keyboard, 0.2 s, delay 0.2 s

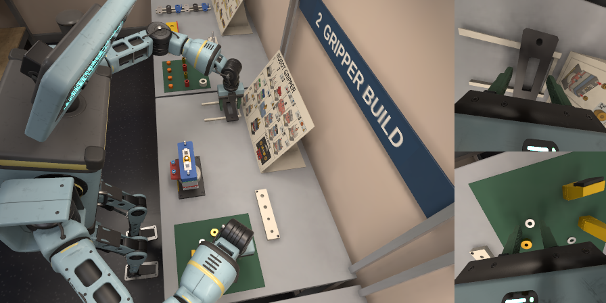R 45 939 242, -1 100 0, -99 -1 -17, 36. L 40 950 918, 0 100 0, 98 0 18, 70. Base. Camera 971, 2 82 57, 100 -3 0

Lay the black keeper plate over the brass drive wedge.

L> x24
